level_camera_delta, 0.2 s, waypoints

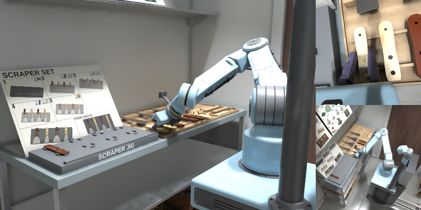R 7 333 1208, -55 70 45, 65 1 76, 23. Base. Camera 363, 0 20 98, 100 0 0

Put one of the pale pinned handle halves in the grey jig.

R500498500500500500477
